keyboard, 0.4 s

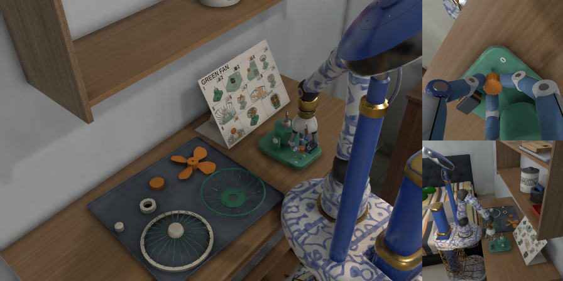R 287 1102 1230, 0 100 -2, -83 1 56, 21, tips 0 -18 146, 17 10 146, -15 8 146. Base. Camera 1190, -3 65 76, 100 4 0

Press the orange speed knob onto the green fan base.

> d2 f11 x15 middle -1 1 0
